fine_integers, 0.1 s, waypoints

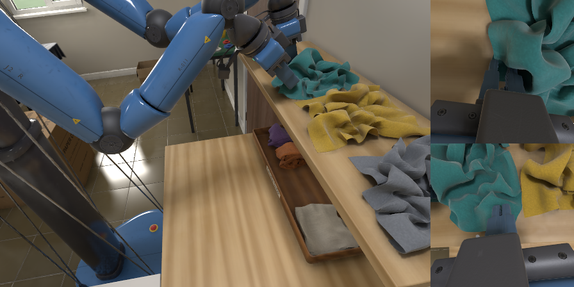R 638 -129 420, 66 6 -75, 8 -100 0, 2. L 699 3 397, 29 -4 -96, -14 -99 0, 14. Base. Camera 416 -601 668, 6 76 -65, 99 -14 -8
63808,-12873,41955,-29029,-1215,-11094,207,69894,285,39685,30774,-2231,4545,1401,0,0,0

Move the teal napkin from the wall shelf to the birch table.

63806,-12878,41962,-29011,-1218,-11062,459,69783,679,39605,30723,-2238,4794,1401,27,4,0
